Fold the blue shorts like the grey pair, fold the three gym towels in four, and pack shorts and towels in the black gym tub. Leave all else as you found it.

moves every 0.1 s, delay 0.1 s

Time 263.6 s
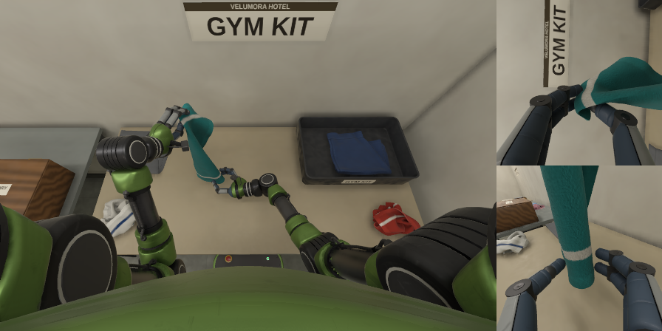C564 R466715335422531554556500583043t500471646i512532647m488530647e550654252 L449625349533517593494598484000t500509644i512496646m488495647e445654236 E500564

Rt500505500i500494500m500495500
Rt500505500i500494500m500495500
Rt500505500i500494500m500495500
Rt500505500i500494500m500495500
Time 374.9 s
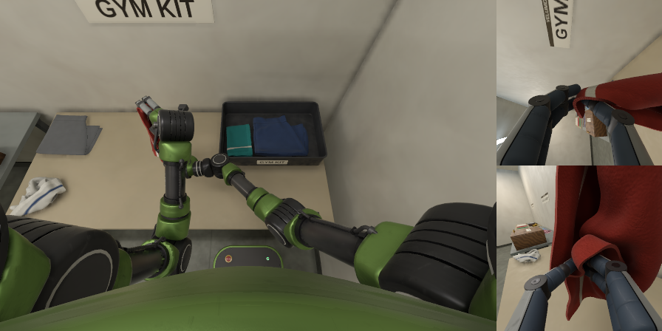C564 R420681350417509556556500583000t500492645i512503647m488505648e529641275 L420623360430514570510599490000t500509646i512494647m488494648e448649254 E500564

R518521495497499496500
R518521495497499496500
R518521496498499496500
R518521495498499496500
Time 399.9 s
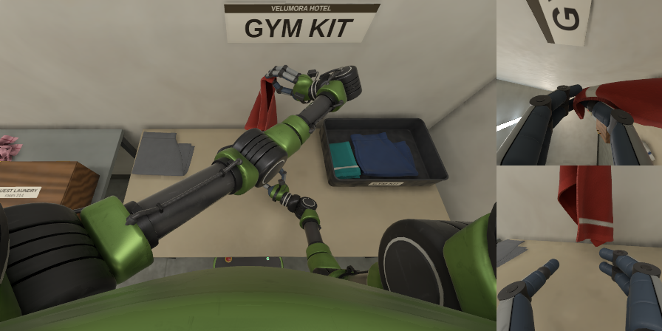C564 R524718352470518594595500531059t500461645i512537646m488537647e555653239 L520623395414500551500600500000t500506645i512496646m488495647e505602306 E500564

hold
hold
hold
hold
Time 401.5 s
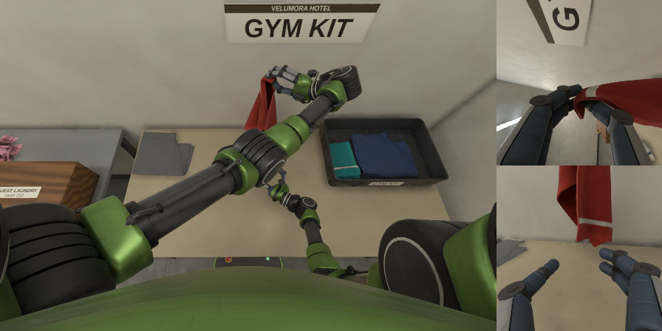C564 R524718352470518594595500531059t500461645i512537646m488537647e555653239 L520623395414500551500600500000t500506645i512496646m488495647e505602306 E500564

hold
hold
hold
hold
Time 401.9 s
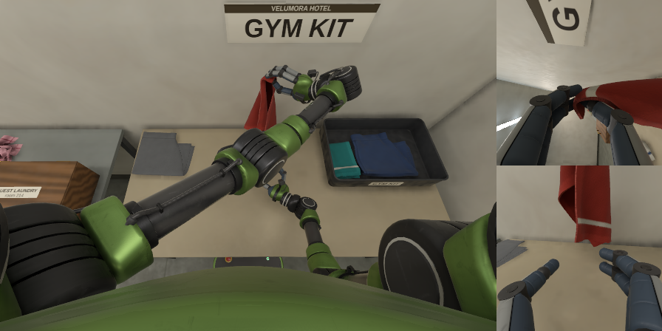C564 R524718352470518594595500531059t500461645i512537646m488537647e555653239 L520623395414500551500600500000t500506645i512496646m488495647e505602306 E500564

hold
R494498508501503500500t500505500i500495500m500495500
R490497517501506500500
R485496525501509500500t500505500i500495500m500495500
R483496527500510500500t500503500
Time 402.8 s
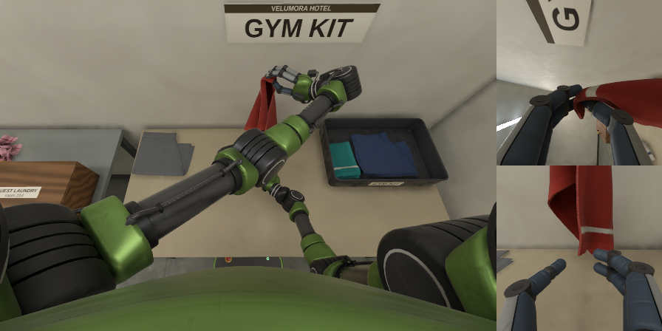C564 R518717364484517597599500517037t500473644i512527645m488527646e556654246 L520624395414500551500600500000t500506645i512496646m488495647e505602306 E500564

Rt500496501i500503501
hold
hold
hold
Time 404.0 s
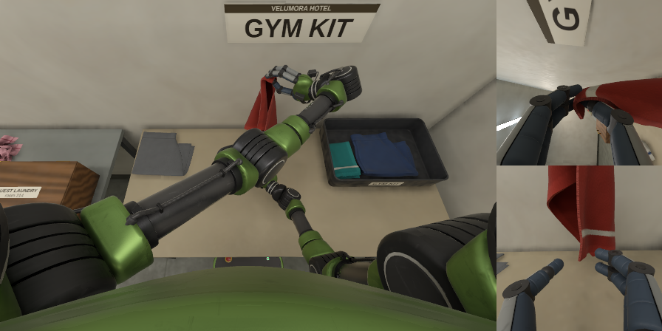C564 R517716366486517598599500514046t500468645i512531647m488531647e555654247 L520623395414500551500600500000t500506645i512496646m488495647e505602306 E500564

hold
hold
hold
hold
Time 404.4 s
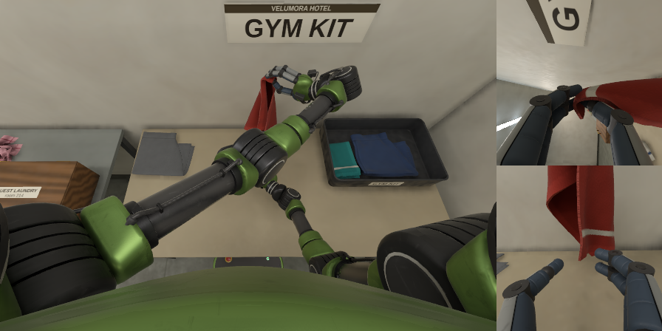C564 R517716366486517598599500514046t500468645i512531647m488531647e555654247 L520623395414500551500600500000t500506645i512496646m488495647e505602306 E500564

hold
hold
hold
hold
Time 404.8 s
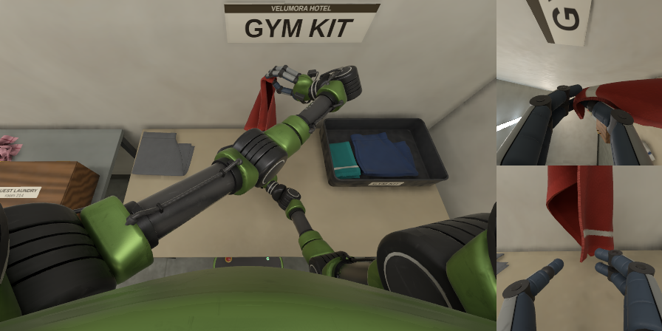C564 R517716366486517598599500514046t500468645i512531647m488531647e555654247 L520623395414500551500600500000t500506645i512496646m488495647e505602306 E500564

R500499506500502500500
R501499514500504500500
R501499521500506500500
R502500523499506500500
R501499523499506499500
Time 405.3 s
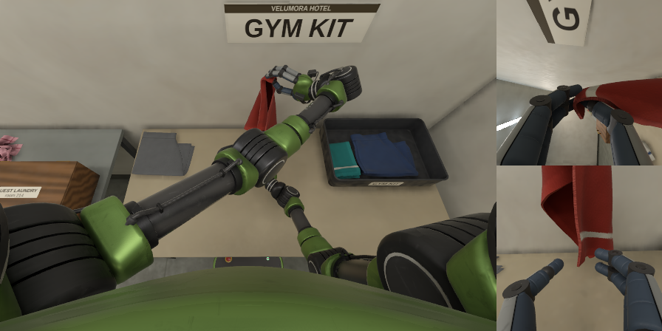C564 R517716370489517598599500511046t500468645i512531647m488531647e555654251 L520623395414500551500600500000t500506645i512496646m488495647e505602306 E500564

R502499521499505499500
R501499514500504500500
hold
hold
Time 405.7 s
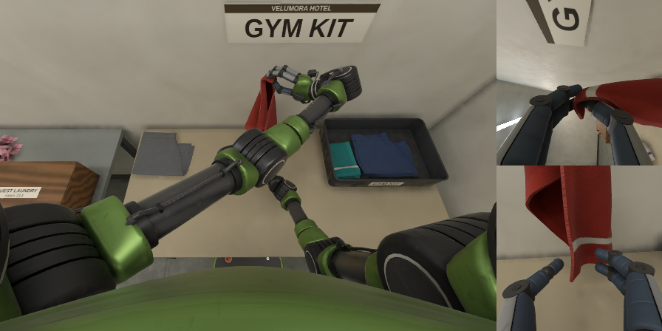C564 R519716378496518598600500504046t500468645i512531647m488531647e553653257 L520624395414500551500600500000t500506645i512496646m488495647e505602306 E500564

hold
hold
hold
hold
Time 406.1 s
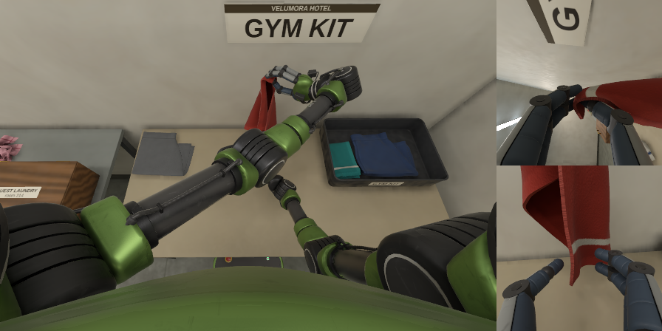C564 R519716378497518598600500503046t500468645i512531647m488531647e553653258 L520623395414500551500600500000t500506645i512496646m488495647e505602306 E500564

Rt500505500i500495500m500495500
hold
Ri500495500m500495500
Rt500505500i500495500m500495500
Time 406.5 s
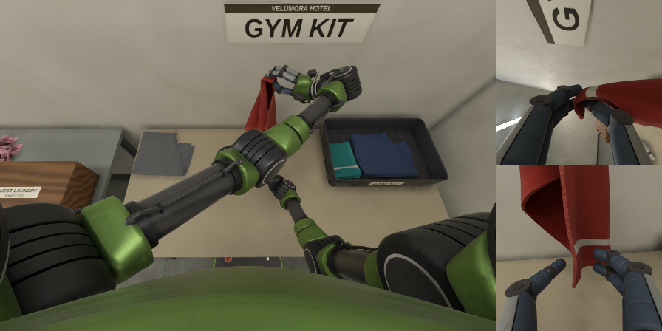C564 R519716378497518598600500503038t500472645i512527647m488527647e553653257 L520624395414500551500600500000t500506645i512496646m488495647e505602306 E500564

Ri500495500m500495500
Rt500505500i500495500m500495500
Rt500504500i500495500m500495500
Rt500504500i500495500m500495500
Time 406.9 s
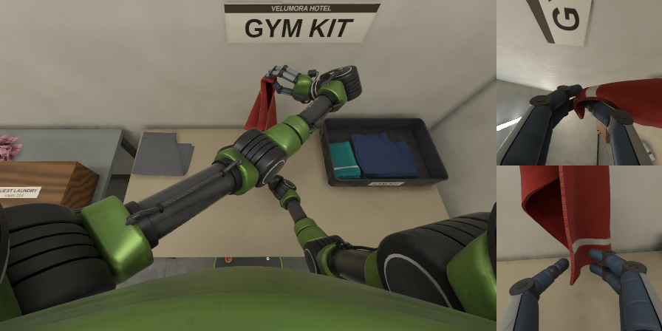C564 R519716378497518598600500503028t500477645i512522647m488522646e553653257 L520623395414500551500600500000t500506645i512496646m488495647e505602306 E500564

Rt500504500i500495500m500495500
Rt500504500i500495500m500495500
Rt500504500i500495500m500495500
Rt500504500i500495500m500495500
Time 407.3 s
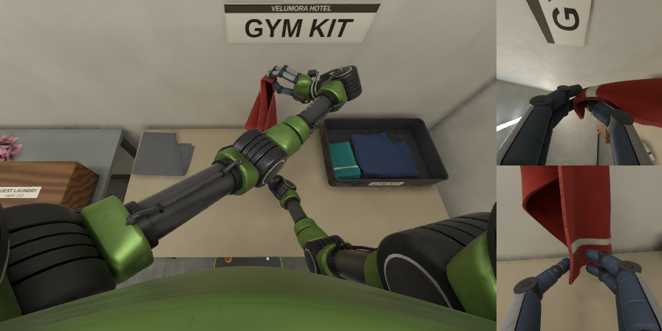C564 R519716378497518598600500503019t500481645i512517647m488517647e553653257 L520623395414500551500600500000t500506645i512496646m488495647e505602306 E500564

Rt500504500i500495500m500495500
Rt500504500i500495500m500495500
Rt500504500i500495500m500495500
Rt500504500i500494500m500495500
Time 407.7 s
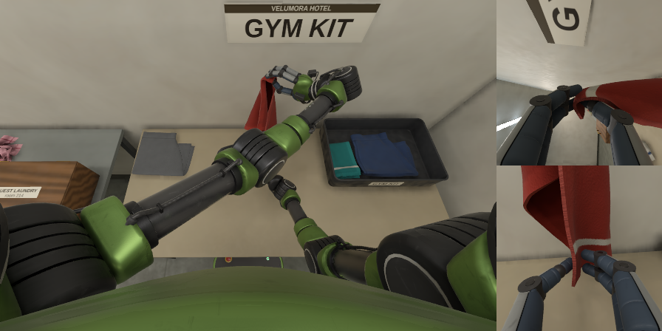C564 R519716378497518598600500503007t500486645i512511647m488511647e553653257 L520623395414500551500600500000t500506645i512496646m488495647e505602306 E500564

Rt500504500i500494500m500495500
Rt500504500i500494500m500495500
Rt500505500i500494500m500495500
Rt500506500i500494499m500494500
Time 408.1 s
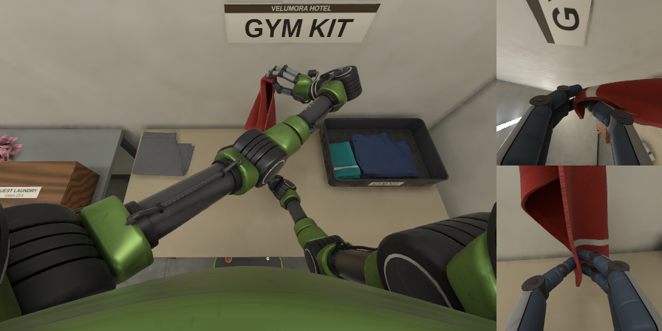C564 R519716378497518598600500503000t500489646i512506648m488506647e553653257 L520623395414500551500600500000t500506645i512496646m488495647e505602306 E500564

Rt500503499i500496498m500497499
Rt500515493i500486494m500487494
Rt500527485i500477488m500478488
Rt500534478i500471483m500472484
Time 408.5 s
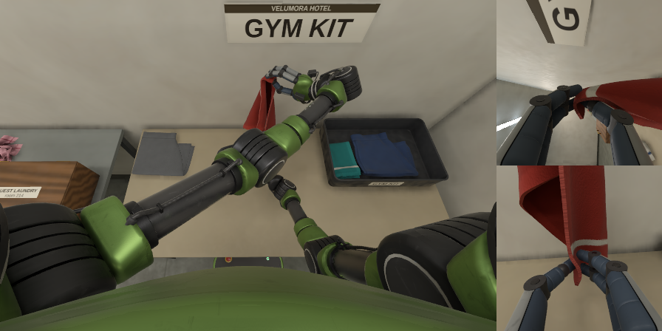C564 R519716378497518598600500503000t500490646i512504648m488504647e553653257 L520624395414500551500600500000t500506645i512496646m488495647e505602306 E500564

hold
Rt500532479m500474484
hold
hold
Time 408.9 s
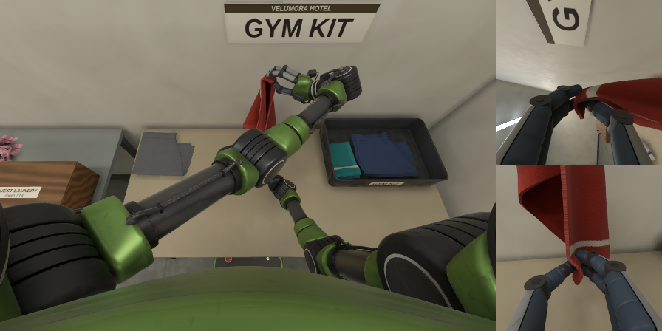C564 R519716378497517598600500503000t500492646i512502647m488503647e553653257 L520624395414500551500600500000t500506645i512496646m488495647e505602306 E500564

hold
hold
R500499497500499498500 L496498497
R502498496500499496500 L494498495499502499500
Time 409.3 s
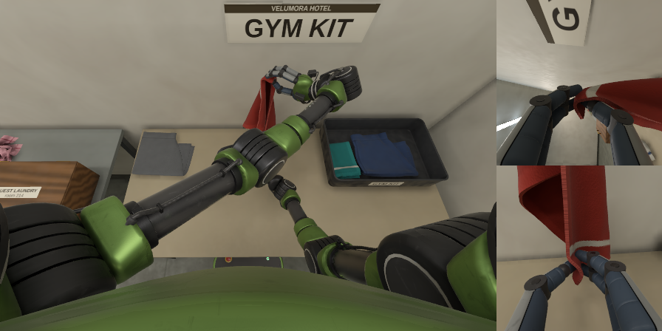C564 R519716378497518598600500503000t500492646i512502647m488503647e553653257 L520624395414500551500600500000t500506645i512496646m488495647e505602306 E500564

R505498493499498494500 L490499492498503499500
R507497492499497493500 L487499490498505498500
R509496490499496491500 L484500488497506498500
R511495488498496490500 L481500485497508498500
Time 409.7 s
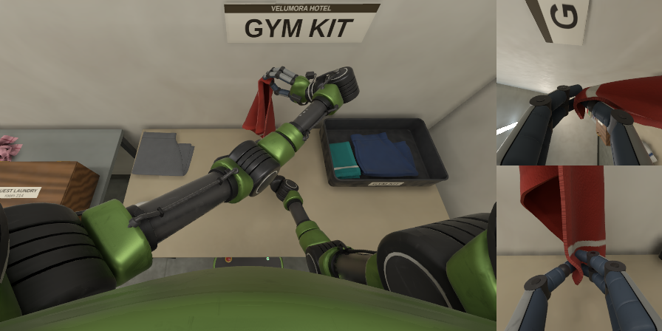C564 R520716377495519598600495506000t500492646i512502647m488503647e554653254 L518623393415502553501600498000t500506645i512496646m488495647e502610303 E500564

R514493486498495487500 L478501483496509498500
R517492484498494486500 L475501480496510497500
R519490483498493484500 L473502479495511497500
R520489482497493484500 L471503477495512496500
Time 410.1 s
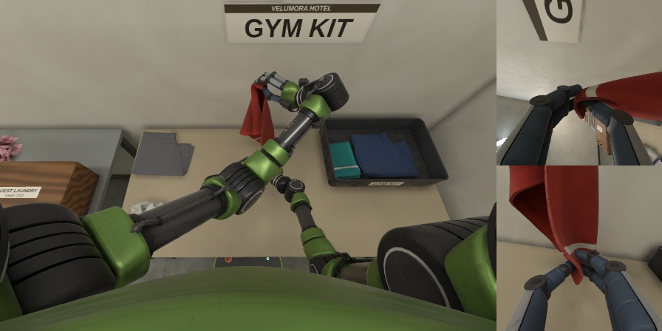C564 R526714372492522597597479513000t500492645i512502647m488503647e555654247 L510624388423508563504600492000t500506645i512496646m488495647e494624296 E500564

R522488481497494483500 L469504476494512497500
R523488481497494483500 L468506475494512496500
R525486481498494483500 L466509475494512497500
R526484481498493483500 L465513474495512496500
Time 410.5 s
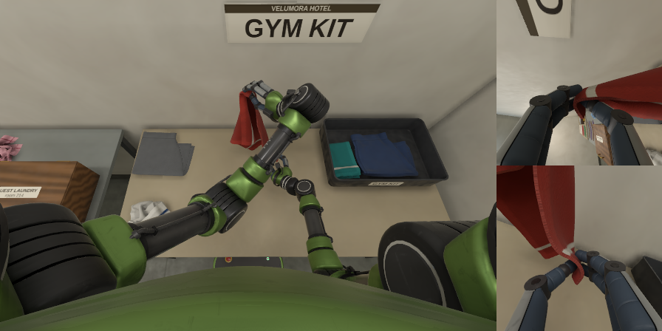C564 R533710366489527596590461522000t500492645i512502647m488503647e555653238 L500626380434517573507598484000t500506645i512496646m488495647e483636288 E500564

R527482481497493483500 L465517474495512497500
R526481481497494483500 L465520473495512496500
R524480481497494483500 L467522472494512497500
R522480480498494483500 L468522471494511496500
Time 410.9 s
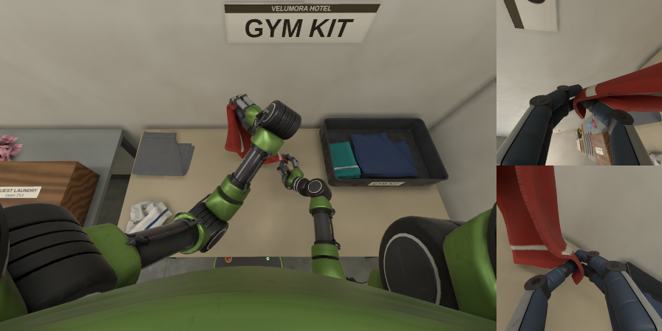C564 R543704360487533594578445530000t500492645i512502647m488503647e553652231 L489633372446524581508597476000t500506645i512496646m488495647e471645277 E500564

R521479480498494483500 L471524471494511497500
R519479480498494484500 L473525471495511496500
R518478480497494484500 L474528471495511497500
R517478480497494484500 L475530470495511497500
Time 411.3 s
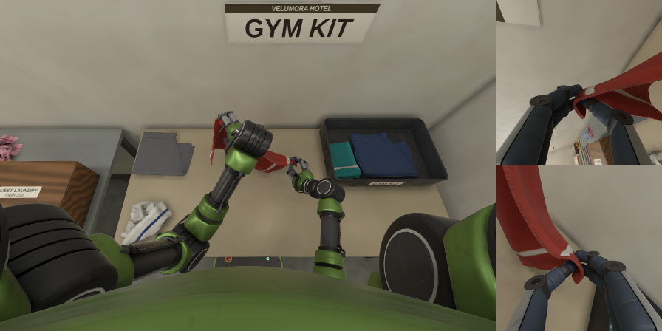C565 R549700349487537592565434536000t500492645i512502647m488503647e550652221 L480642359457531585508595469000t500506645i512496646m488495647e457653259 E500564

R515477480498493484500 L477531469494511497500
R514478479498493484500 L479532468494512496500
R511478478498494484500 L481532468494512496500
R509480478497494484500 L483532468495512496500
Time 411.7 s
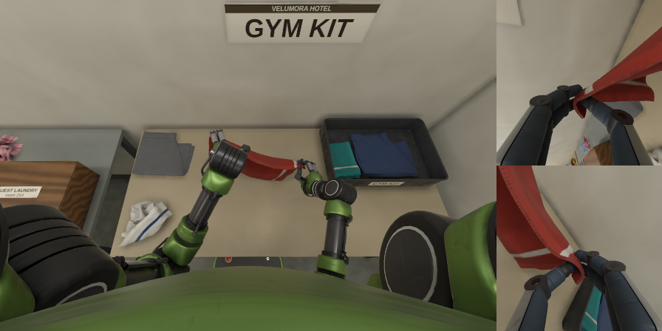C565 R555692341487543589546423544000t500493645i512502647m488503647e547651217 L472654348473539588507592461000t500506645i512496646m488495647e445655244 E500564

R506481477497494484500 L485531467495512496500
R505482476498493484500 L486531466494512496500
R504484475498494484500 L488530467494512497500
R503485476498494484500t500530480 L489530468494511497500
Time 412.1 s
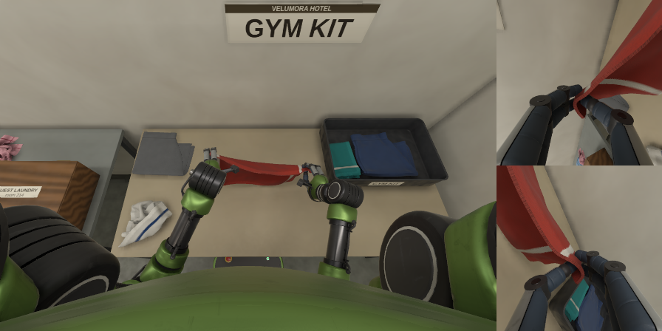C565 R557686335489548587530418549000t500493645i512502647m488503647e546649211 L468664338485545588506589455000t500506645i512496646m488495647e435653227 E500564

R502487478498494485500 L491527470495511497500
R502489480498494487500 L492524473496510497500
R502491482498495489500 L495520477496508497500
R501493484498497491500 L496517480497507498500
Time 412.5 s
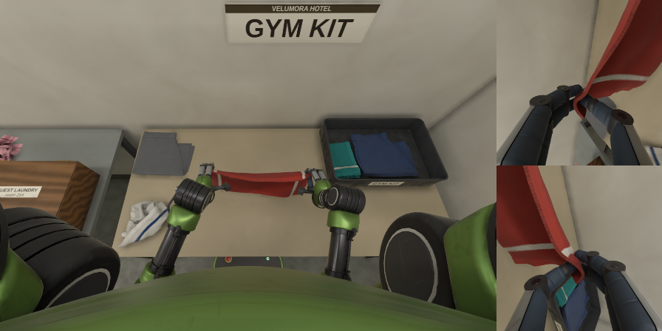C565 R558681326491552585509416553000t500493645i512502647m488503647e546646205 L464675327500551586502586449000t500506645i512496646m488496647e430649213 E500564

R500494488499497493500 L497514485497505498500
R500496491499498494500 L498511488498504499500
hold
hold
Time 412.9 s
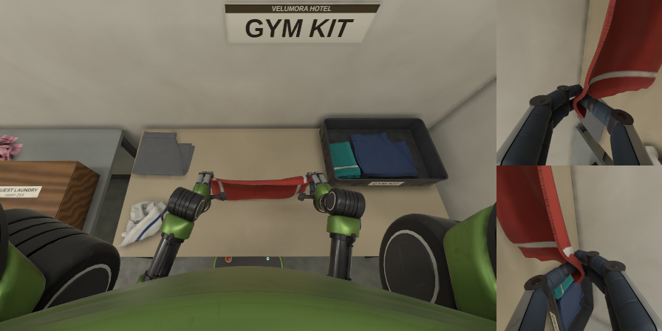C565 R558679322493554584500416554000t500493645i512502647m488503647e547644201 L463679322506554584501584446000t500506645i512496646m488496647e430645205 E500564

hold
L500500500
hold
hold
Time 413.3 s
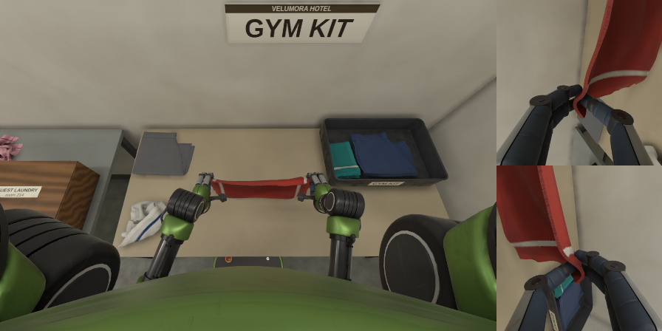C565 R558679322494555584500416555000t500493645i512502647m488503647e547644200 L463680322506554584501584446000t500506645i512496646m488496647e429645204 E500564

hold
L501500500
R501500500 L502501501
hold
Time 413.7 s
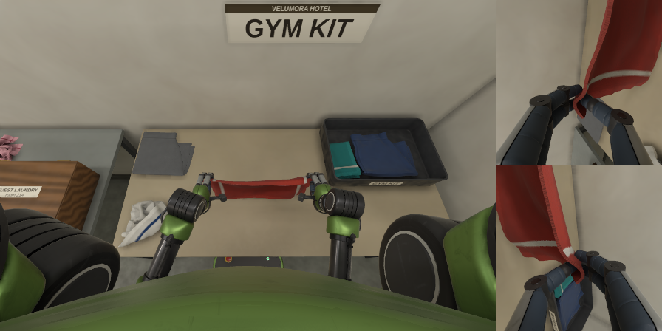C565 R558679322494554584500416555000t500493645i512502647m488503647e547644200 L464680322506554584501584446000t500506645i512496646m488496647e429645204 E500564

hold
R500500500
hold
hold
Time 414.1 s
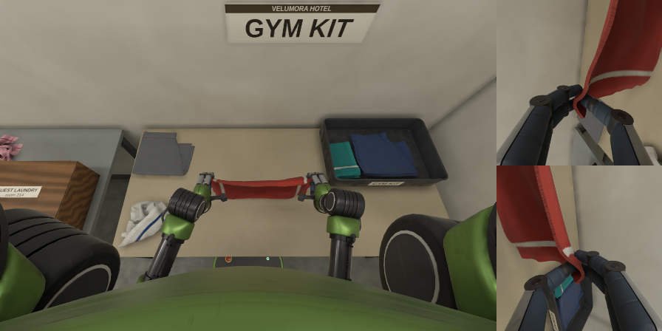C565 R559680322494555584500416555000t500493645i512502647m488503647e547644200 L464680322506554584501584446000t500506645i512496646m488496647e429645205 E500564

hold
hold
hold
hold
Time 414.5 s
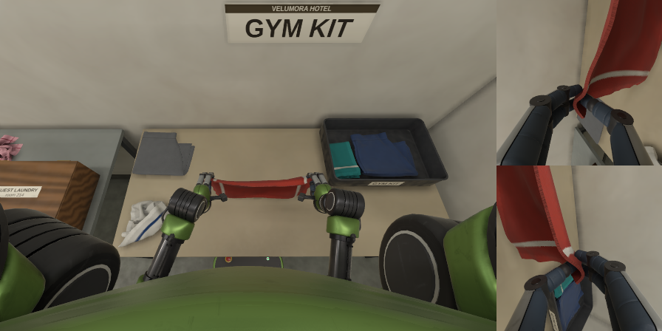C565 R559680322494554584500416555000t500493645i512502647m488503647e547644201 L464680322506554584501584446000t500506645i512496646m488496647e429645205 E500564

hold
hold
hold
hold
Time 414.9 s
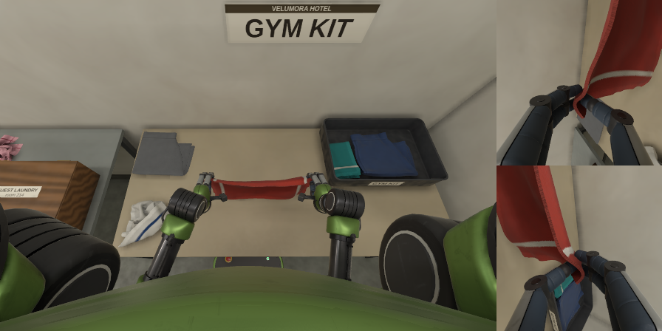C565 R559680322494555584500416555000t500493645i512502647m488503647e547644201 L464680322506554584501584446000t500506645i512496646m488496647e429645205 E500564

hold
hold
hold
hold
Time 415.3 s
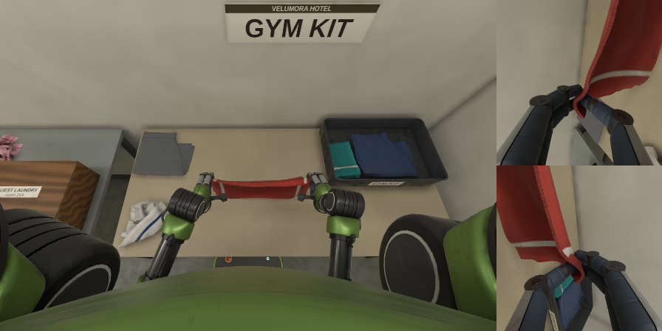C565 R559680322494555584500416555000t500493645i512502647m488503647e547644201 L464680322506554584501584446000t500506645i512496646m488496647e429645205 E500564

hold
hold
hold
hold
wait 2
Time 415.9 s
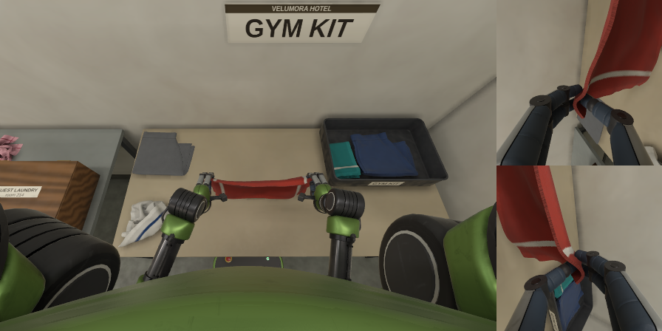C565 R559680322494554584500416555000t500493645i512502647m488503647e547644201 L464680322506554584501584446000t500506645i512496646m488496647e429645205 E500564

hold
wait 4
R501503498 L499502498499501500500
R501506497499500500500 L499505497
R501510495498500500500 L498509495498501500500
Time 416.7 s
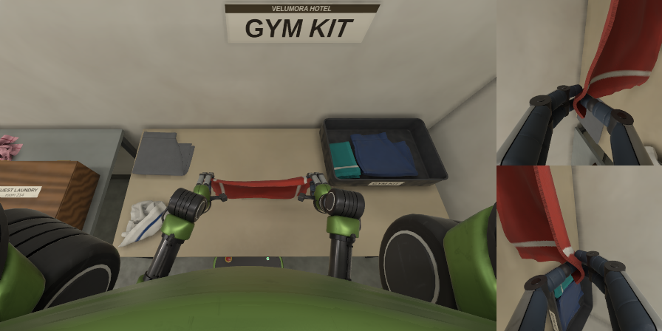C565 R559680322494554584500416555000t500493645i512502647m488503647e547644200 L464680322507554584501584446000t500506645i512496646m488496647e429645205 E500564

R501514495497500500500 L498513495497500500500
R502518495497500500500 L498517495496500500500
R502522496496500500500 L498521497495500500500
R502525498496500500500 L498524499495501500500
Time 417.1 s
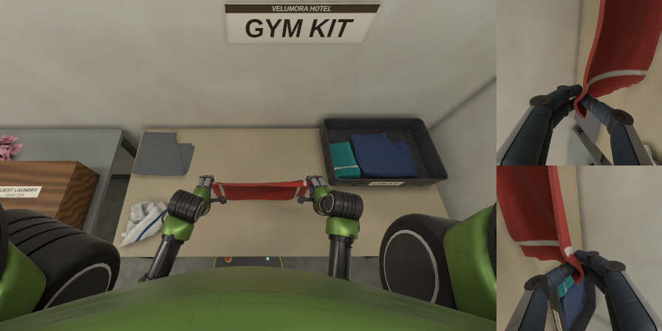C565 R559683320493556582500417556000t500493645i512502647m488503647e547644200 L463683320507556582500583444000t500506645i512496646m488496647e430645204 E500564

R501527502496500500500 L499526502496501500500
R501527507496500500500 L500527507496501500500
R500526512 L500526512497500500500
R500523517497500500500 L500523517497500500500
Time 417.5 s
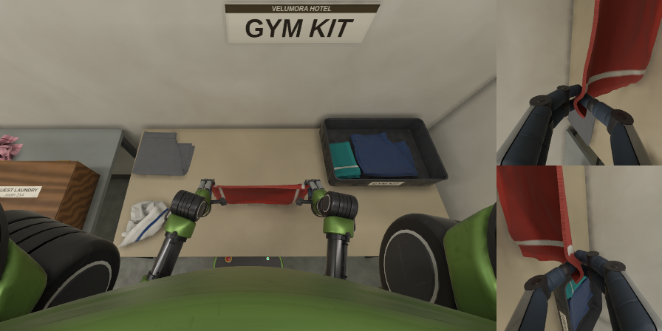C565 R560693320493560579500420560000t500493645i512502647m488503647e547645202 L463693321508561579500579439000t500506645i512496646m488496647e432646205 E500564

R500521522497500500500 L500521521497500500500
R500519525497500500500 L500519524497500500500
R500518526497499500500 L500518525497500500500
R500518525 L500518525497500500500
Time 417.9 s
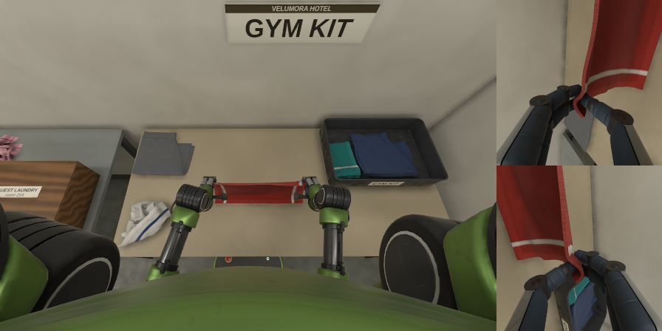C565 R559701327493563577500422563000t500493645i512502647m488503647e550649210 L463701327508563577500577437000t500506645i512496646m488496647e436649212 E500564

R500517525498500500500 L500517525
R500517524497500500500 L500517525498500500500
R500516524 L500517524498500500500
R500517524497500500500 L500517524497500500500
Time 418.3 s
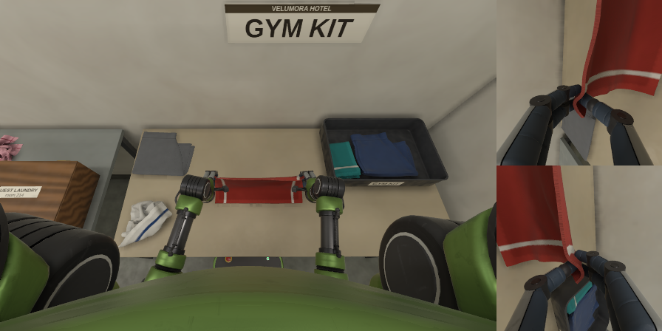C565 R559707335493565576500424565000t500493645i512502647m488503647e552652220 L463706335508565575500576435000t500506645i512496646m488496647e439652221 E500564

R500517524 L500517524497500500500
R500517525497500500500 L500517525497500500500
R500517524 L500517524
R500517524498500500500 L500517524498500500500
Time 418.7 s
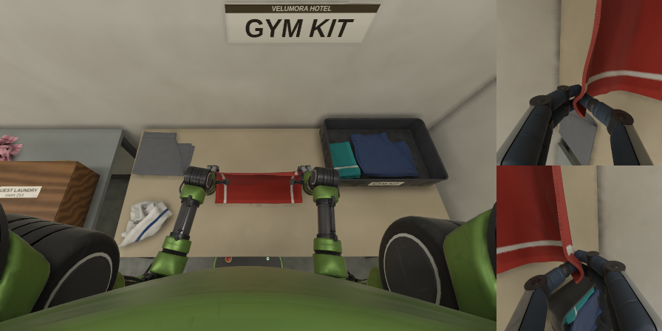C565 R559714344493567574500426567000t500493645i512502647m488503647e553654230 L463713344508568573500573432000t500506645i512496646m488496647e442654231 E500564

R500517523498500500500 L500517523
R500515522 L500516522498500500500
R500514520 L500514520
R500512517499500500500 L500512518
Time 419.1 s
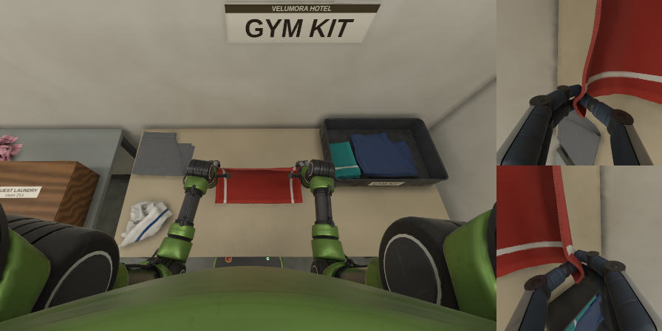C565 R559720353493569572500428569000t500493645i512502647m488503647e554655240 L463720353508569572500572430000t500506644i512496646m488496647e444655241 E500564

R500510514 L499510514499500500500
R500508511499500500500 L499508510
R500506508 L499505508
L500503504
